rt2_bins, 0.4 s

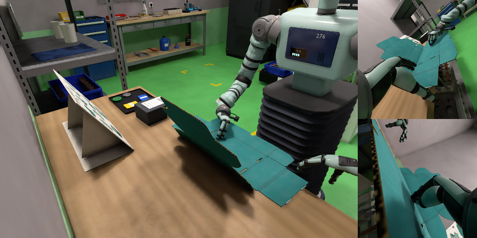R 467 -90 811, 67 29 -68, 39 64 66, 0, tips 10 40 102, 18 40 105, 2 42 107. L 433 271 860, 6 -37 -93, -48 80 -35, 81, tips 18 6 105, 18 -93 103, 4 -92 105. Base. Camera 1024 427 1355, -48 -71 -52, -81 58 -4

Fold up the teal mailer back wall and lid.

0 125 134 140 121 144 136 255 128 123 130 129 135 130 127 134 129 121 109 129 133 118 139 31 126 121 128 128 138 129 128 134 128 128 128 128
